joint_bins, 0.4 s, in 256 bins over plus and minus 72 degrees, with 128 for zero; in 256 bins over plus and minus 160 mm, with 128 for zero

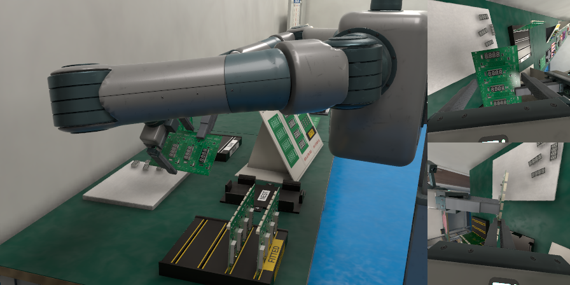R joints 88 48 -98 121 -77 40 63, 507 -43 152, -2 71 -71, 0 -71 -71, 8. L joints 86 41 -99 113 -80 37 -116, 550 7 125, 2 -71 -71, 2 -71 71, 128. Torso joints 668. Base. Camera -68 1005 516, 44 -85 -30, -89 -46 1

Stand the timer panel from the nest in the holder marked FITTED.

129 126 128 128 129 130 127 0 128 145 134 126 147 140 104 255 127 128 128 128
